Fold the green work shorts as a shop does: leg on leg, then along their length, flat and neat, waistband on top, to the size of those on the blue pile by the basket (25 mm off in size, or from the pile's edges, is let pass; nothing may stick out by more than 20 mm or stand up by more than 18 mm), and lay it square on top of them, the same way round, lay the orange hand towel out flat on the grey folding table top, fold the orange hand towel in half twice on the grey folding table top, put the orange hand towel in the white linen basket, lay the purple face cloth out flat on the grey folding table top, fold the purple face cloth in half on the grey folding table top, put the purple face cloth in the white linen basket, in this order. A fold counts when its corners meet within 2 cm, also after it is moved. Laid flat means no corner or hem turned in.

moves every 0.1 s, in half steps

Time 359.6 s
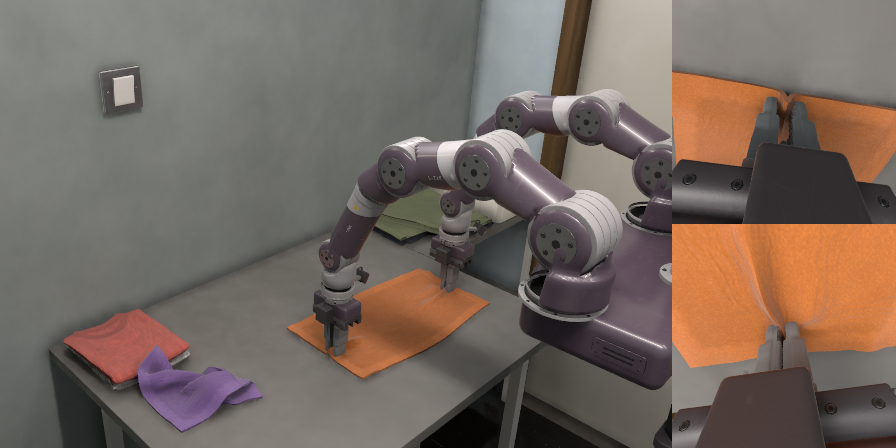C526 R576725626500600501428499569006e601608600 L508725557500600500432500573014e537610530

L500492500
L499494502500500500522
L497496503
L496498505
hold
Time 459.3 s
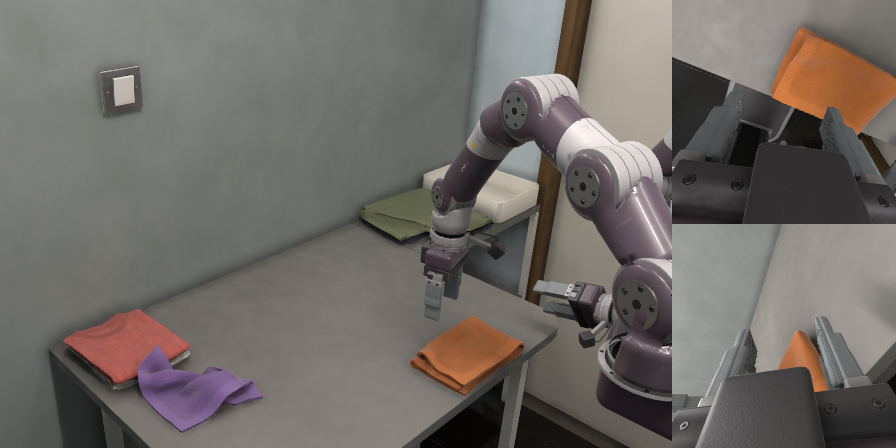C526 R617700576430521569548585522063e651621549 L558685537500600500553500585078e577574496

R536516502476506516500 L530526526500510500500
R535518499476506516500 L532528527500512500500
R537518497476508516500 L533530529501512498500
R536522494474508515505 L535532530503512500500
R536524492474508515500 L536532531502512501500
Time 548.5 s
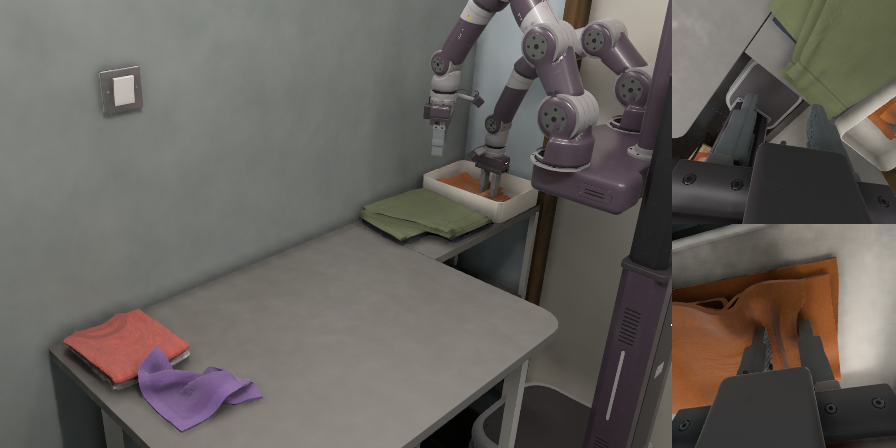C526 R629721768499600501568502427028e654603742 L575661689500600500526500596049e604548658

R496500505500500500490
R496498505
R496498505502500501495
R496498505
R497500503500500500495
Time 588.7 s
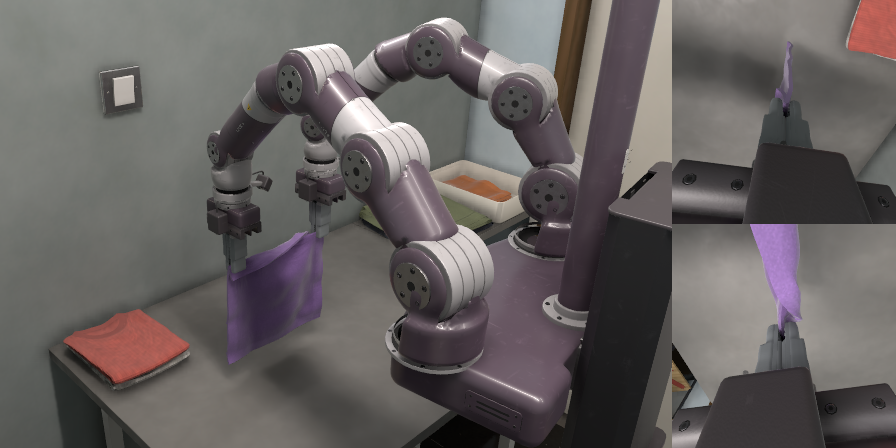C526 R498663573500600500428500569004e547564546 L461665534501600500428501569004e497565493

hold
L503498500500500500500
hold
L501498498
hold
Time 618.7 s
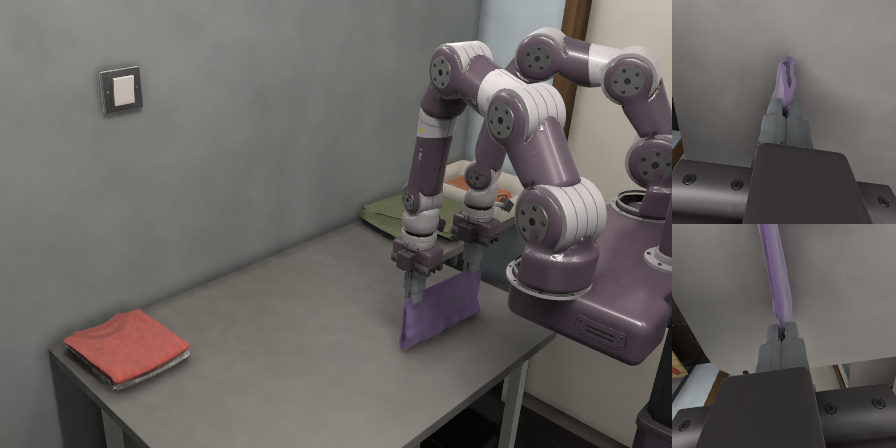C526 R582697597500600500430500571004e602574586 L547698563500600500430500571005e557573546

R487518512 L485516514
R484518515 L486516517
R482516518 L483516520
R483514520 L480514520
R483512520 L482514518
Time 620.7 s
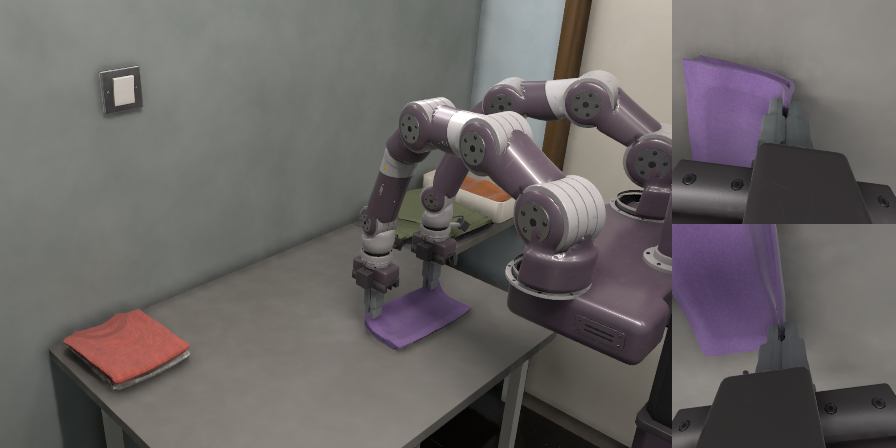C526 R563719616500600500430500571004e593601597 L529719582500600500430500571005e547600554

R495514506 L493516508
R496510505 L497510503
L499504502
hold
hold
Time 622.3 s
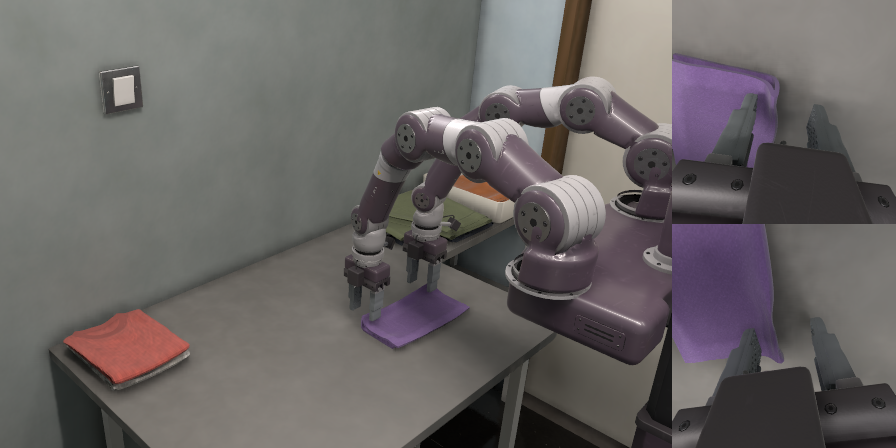C526 R559720620501600500430501571050e592605599 L524720586500600500430501571050e546604554

L497496503
hold
hold
R503484497 L503484497
R505468497 L504468493
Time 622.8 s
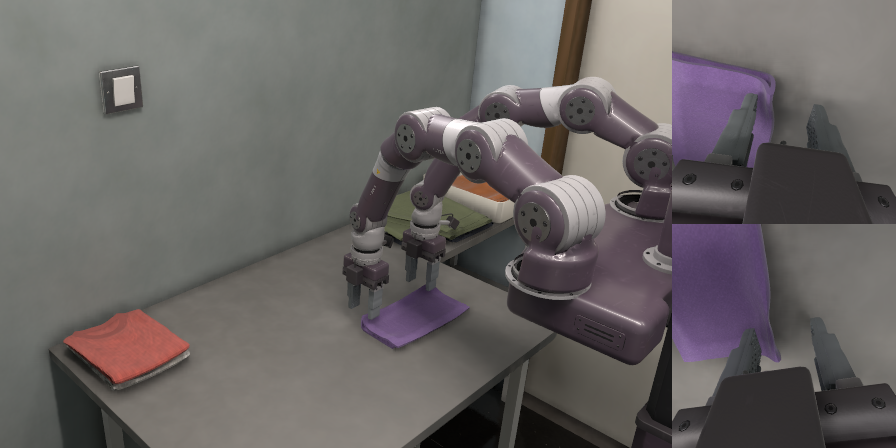C526 R558718621501600500430501571050e592604599 L524719587500600500430501571050e546603554

R509454492 L508454488
R515448486 L512448484
R520456480 L518456479
R527470475 L524470473
R536484468 L531484464
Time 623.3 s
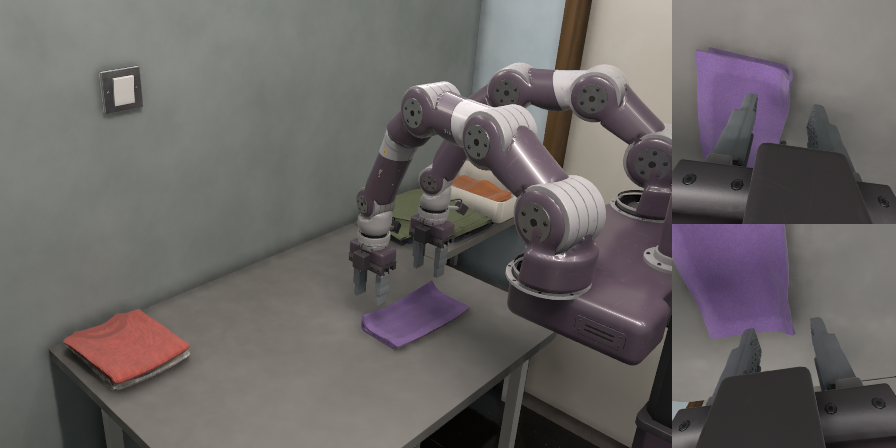C526 R563708617500600500430500571050e595592596 L528708582500600500430500571050e548591552

R543490463 L537490458
R547494458 L540494453
R545494457 L540496453
R539496465 L534498461
R529498472 L526498470
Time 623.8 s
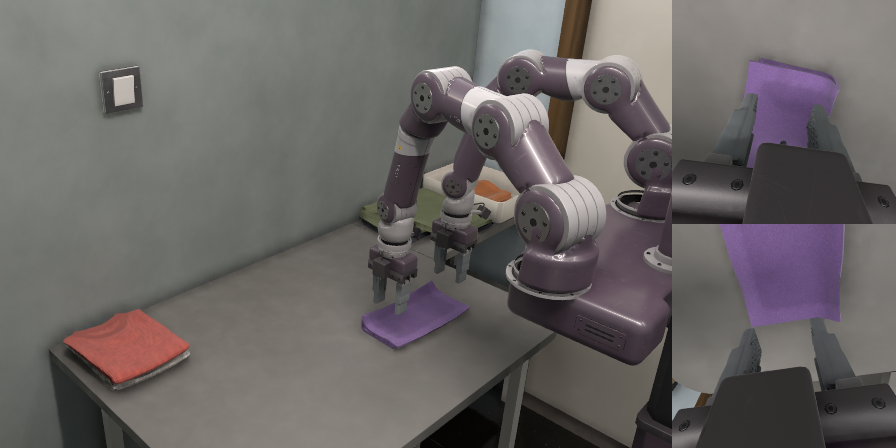C526 R574706607500600500430500571050e598585592 L537707571500600500430500571050e551584550

R516498485 L516498482
hold
hold
hold
hold
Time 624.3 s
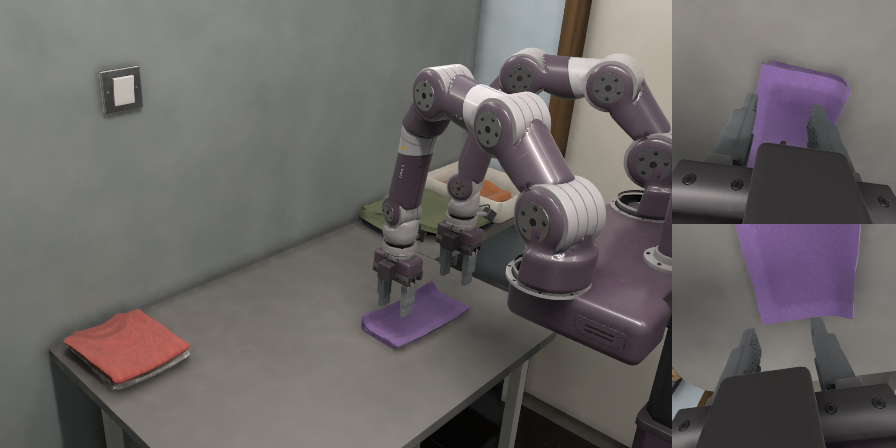C526 R576706605500600499430501571050e598584592 L539707569500600500430500571050e552583549

R493500508 L492500509
R483502520502500501497 L483500520500500500497
R471504530 L472504529
R466508537 L467508535
R465514538 L465512538
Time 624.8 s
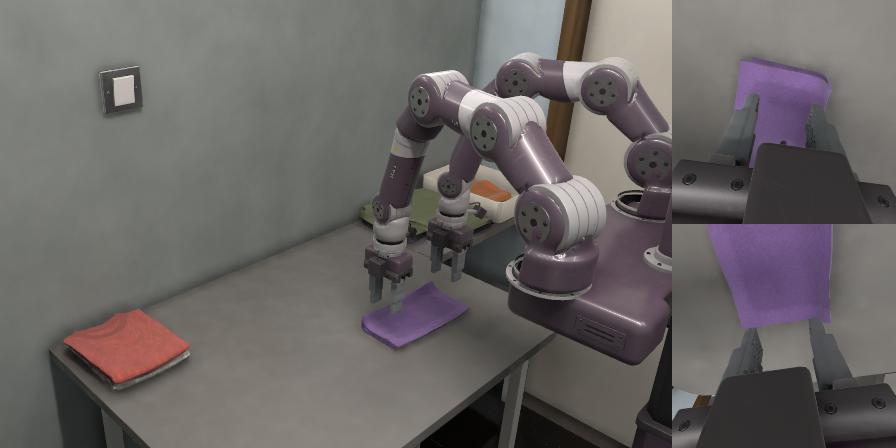C526 R570707611500600500430500571047e597588594 L534708575501600499430501571047e550587550

R466520537500500500500 L467518535
R474524530 L472524529
R480530523 L480530523502500501497
R487538515502500501497 L487536515
R491544511 L492542509
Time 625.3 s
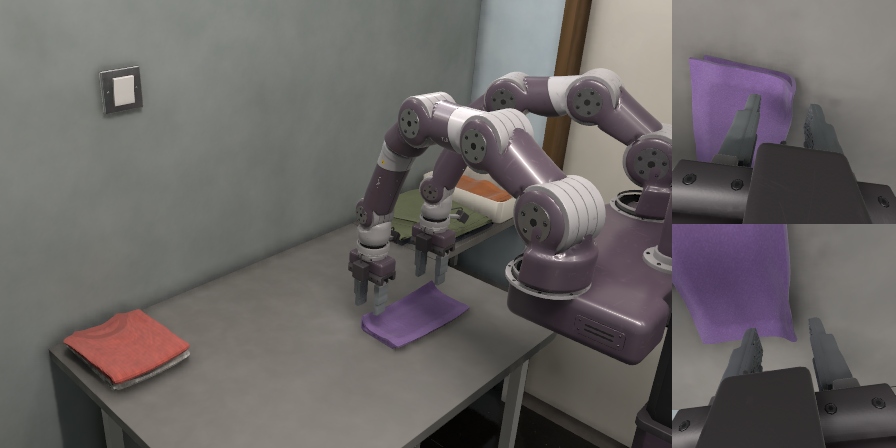C526 R563715619501600499430501571044e594599598 L527716582501600499430501571044e546598553

R493538505 L495538506
R497528500 L497530503
R500514500 L500516500
hold
hold
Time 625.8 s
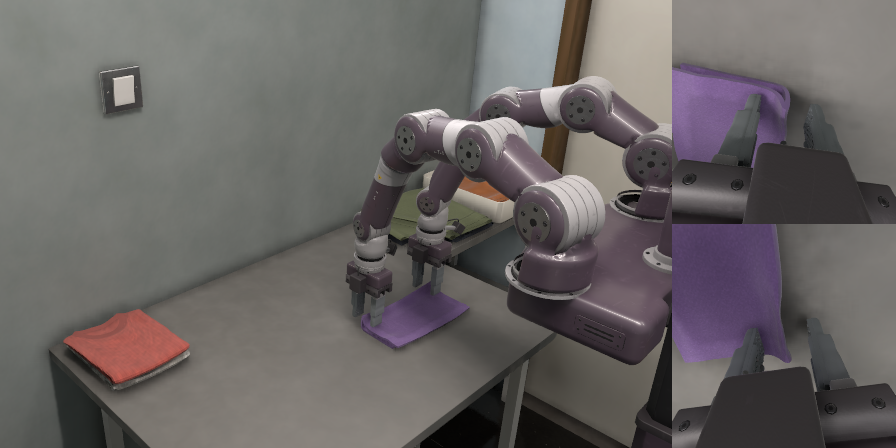C526 R562722620500600500430500571044e593606599 L526723583500600500430500571044e546605554

hold
R501498498500500500494 L501498498500500500494
hold
hold
hold
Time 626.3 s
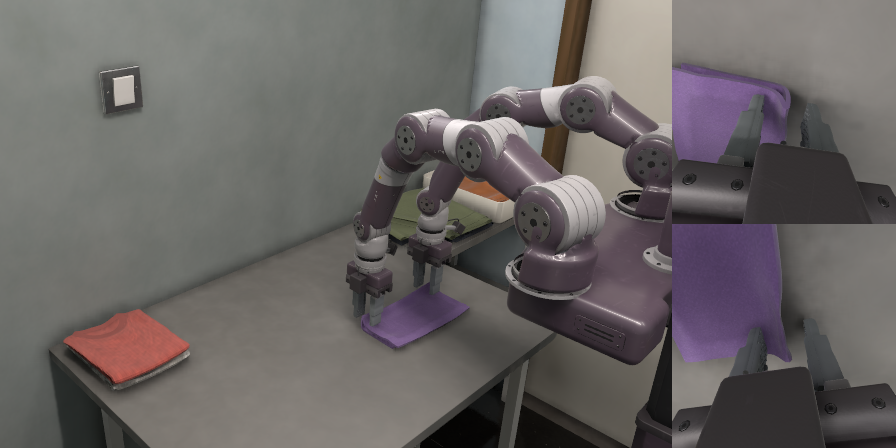C526 R562722620500600500430500571038e593606599 L526723583500600500430500571038e546605554

R501498498500500500493 L501496498500500500493
hold
hold
R501498498500500500494 L501500498500500500494
hold
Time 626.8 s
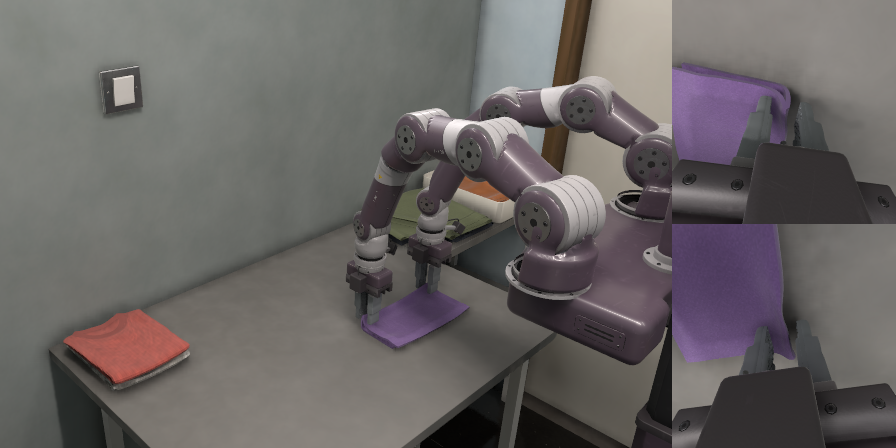C526 R562722620501600500430501571025e593606599 L526723583501600500430501571025e546605554

hold
R501498498502500501494 L501496498502500501494
hold
R501498498500500500500 L501498498
hold
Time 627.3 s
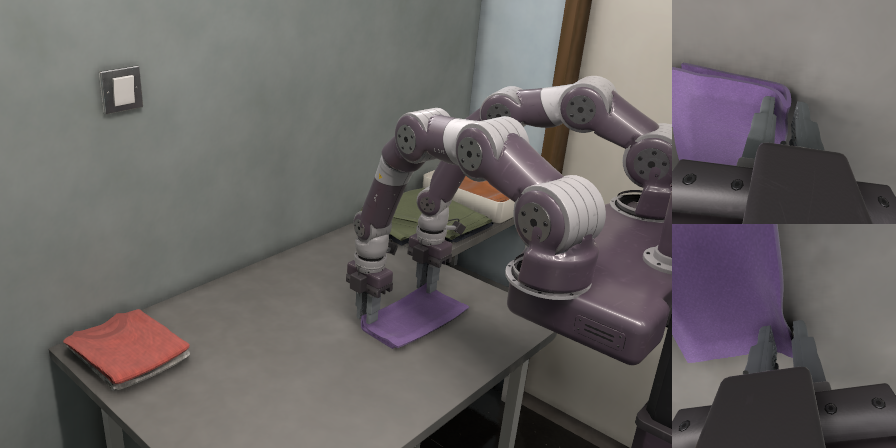C526 R562722620500600500430500571019e593605599 L526722583500600500430500571019e546604554

R501498498500500500492 L501498498500500500494
hold
L501498498
hold
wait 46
R501500498500500500497 L501498498500500500493
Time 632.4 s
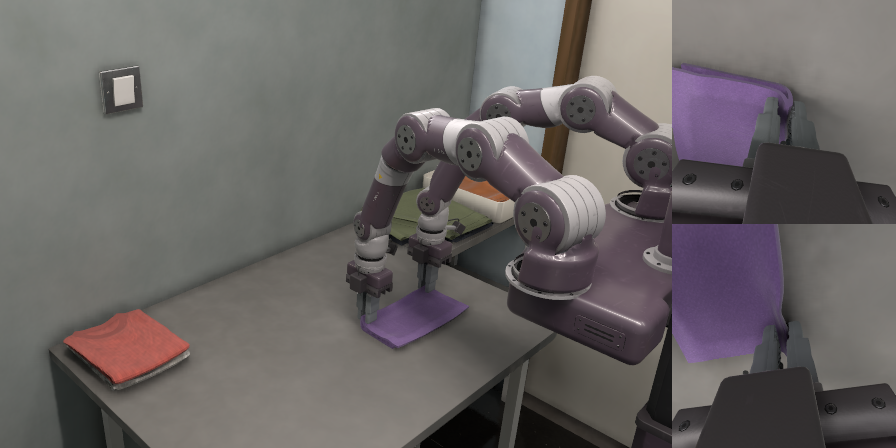C526 R562722620500600500430500571011e593605599 L526722583500600500430500571013e546604554

R501500498500500500497 L501498498500500500493
R501498498
L501498498500500500503
R501498498500500500495 L501498498500500500495
hold
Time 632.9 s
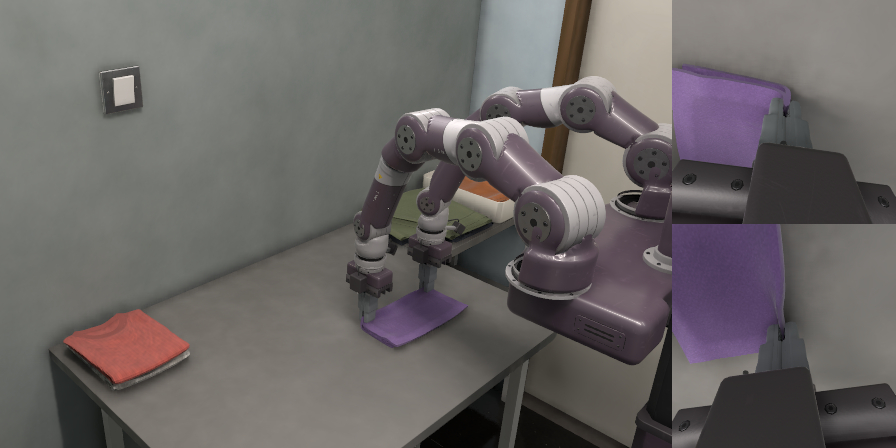C526 R562722620500600500430500571004e593606599 L526722583500600500430500571004e546604554

hold
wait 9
R501490498 L501490498
R501480498 L501482498
R501470498 L500472500
R500464500502500501500 L500464500502500501500
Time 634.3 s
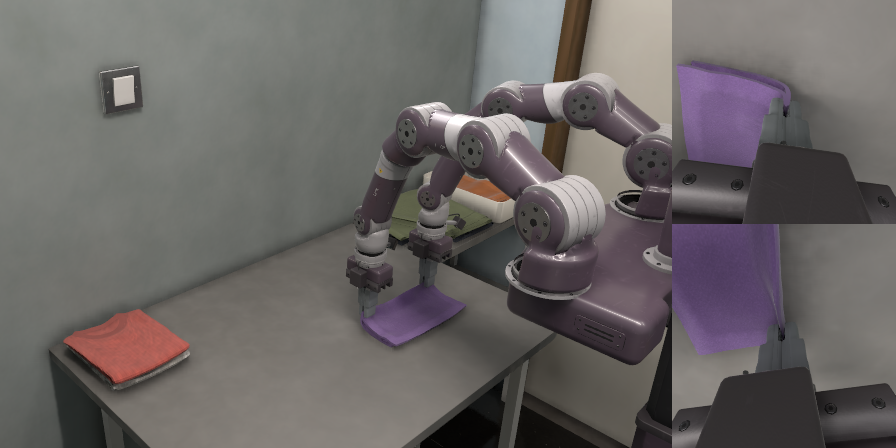C526 R562718620500600500429500571004e593602599 L525718584500600500430500571004e546602554

R499458502503500503500 L499456502503500503500
R499456502502500504500 L499454502503500503500
R497456503502500504500 L497456503503500503500
R496456505503500505500 L496456505505500504500
R493454508505500507500 L493454508507500504500
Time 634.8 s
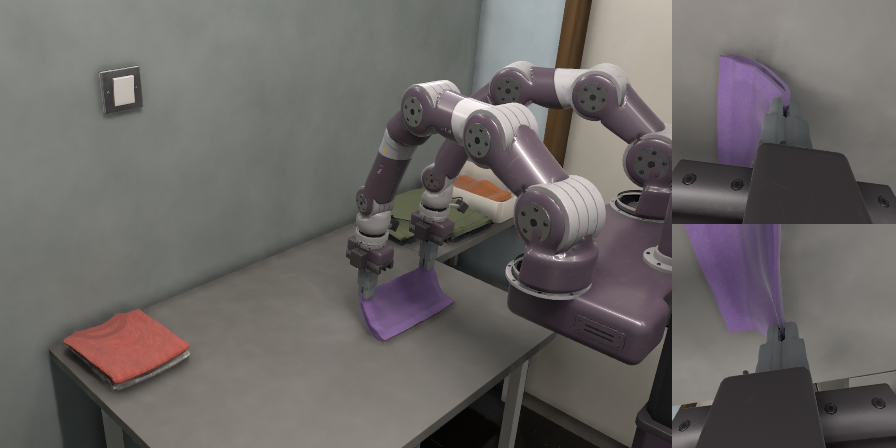C526 R561706621495600503429495571004e596592597 L524707585497600505430494571004e547591551

R489454509506502508500 L489454509509500505500
R485454514509502511500 L485452514512500508500
R483456517511500515500 L482454518515500510500
R482462521513500516500 L480462520516500512500
R482470521513500516500 L480470520518500513500
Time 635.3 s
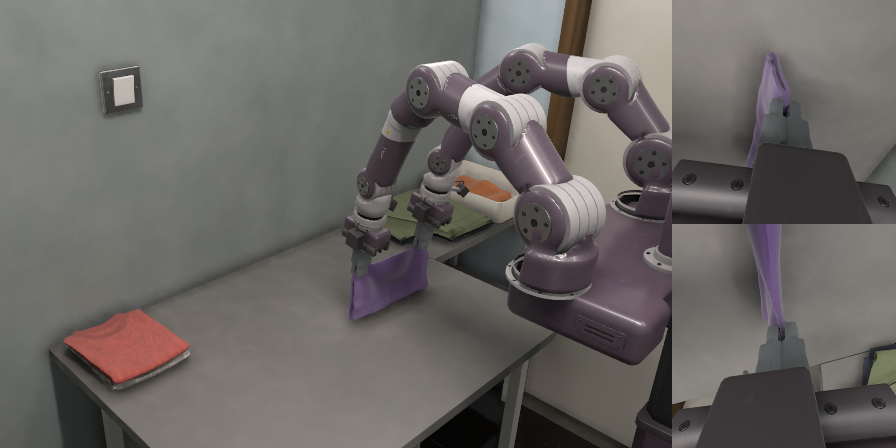C526 R556695626484598512431480570004e599583596 L520696589489598517431480570004e549582548

R483482520514500517500 L483482517518500513500
R484492518514500520500 L486492517519500514500
R484498515514500523500 L486498517521500515500
R485498514516500524500 L484498515523500517500
R488498514517500523500 L487498512524500515500
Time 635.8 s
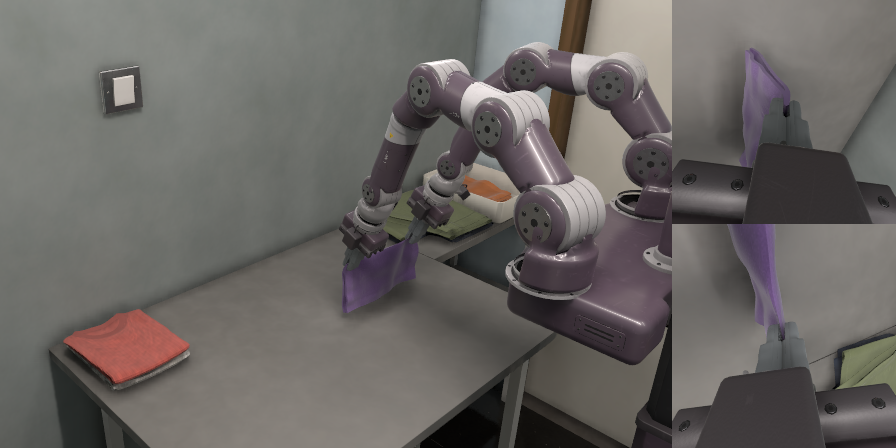C526 R552694630466591524437459566004e601582595 L515694594476591534435459564004e549581546

R492498512517500523500 L492498509524500515500
R496498507519502521500 L495498506523500517500
R499502504520502517500 L496500505521500518500
R499504502520502517500 L499502502520500520500
R500506500520500520500 L499506502518498518500
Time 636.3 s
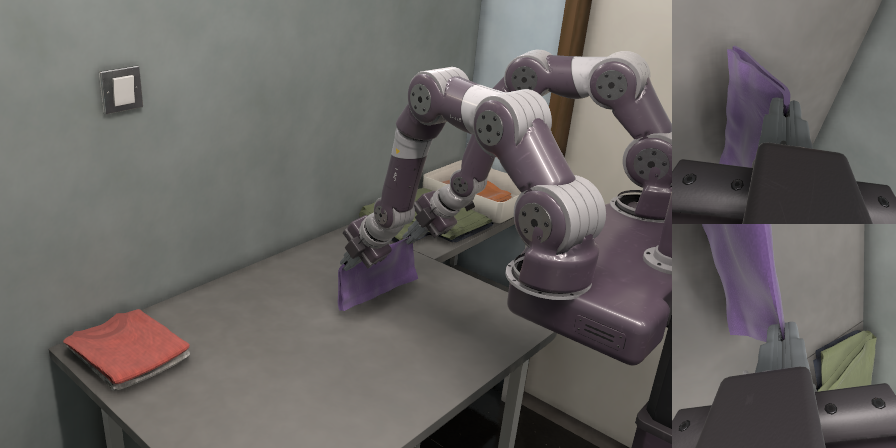C526 R550695632451578538447438558004e602586594 L514695596463578550443438554004e549584546

R500506500520500517500 L500508500517498517500
R501508498517502514500 L501508498517498514500
R501506498514502512500 L500506497514500512500
R501504498511500509500 L500504500509500511500
L501502498
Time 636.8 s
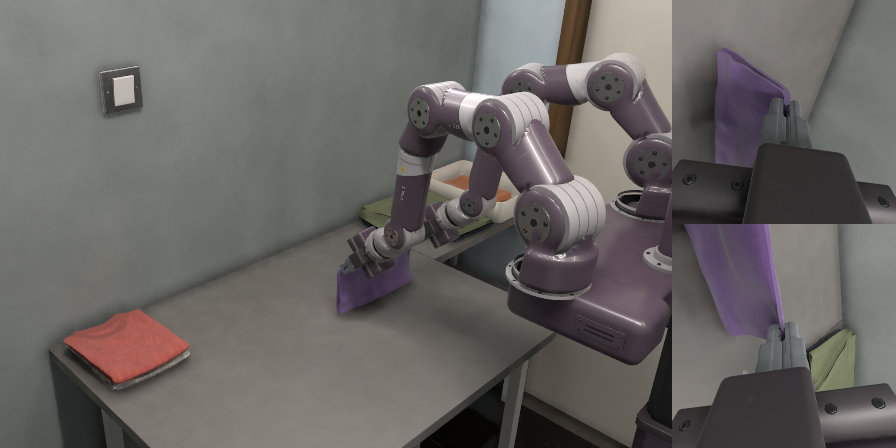C526 R550697632443568547454427550004e601592593 L513697596454568558450427547004e550591548

L501498498503500503500
hold
L501498498
hold
hold
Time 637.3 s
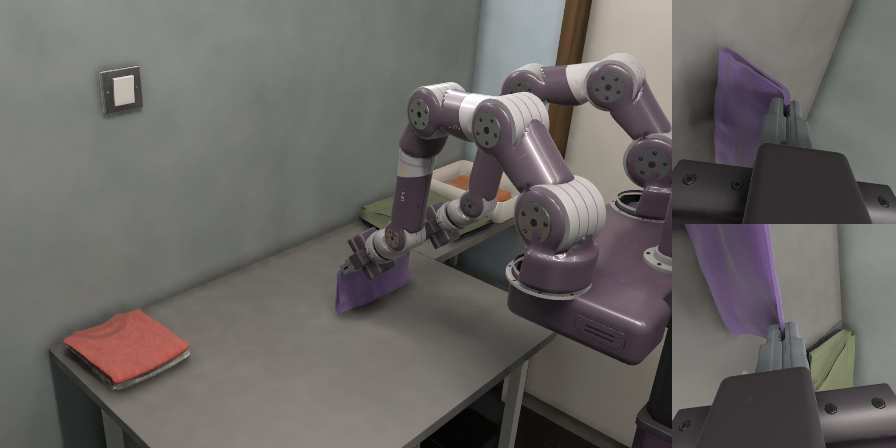C526 R550697632443568547454427550004e601592593 L513697596454567558451426546004e550591548

hold
hold
hold
R500496500
hold
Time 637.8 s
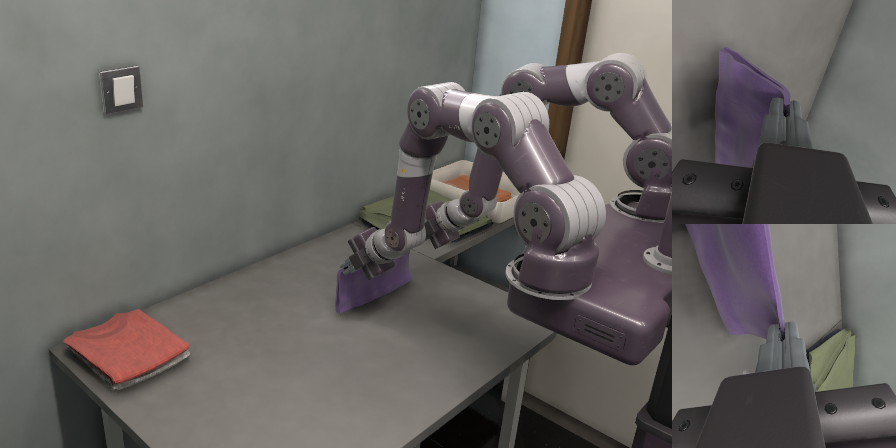C526 R550697632443568547454427550004e601592593 L513697596454567558451426546004e550591548

hold
hold
hold
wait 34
R504504495506500505500 L503502497505498504500
R507508492509502508500 L507508495508498509500
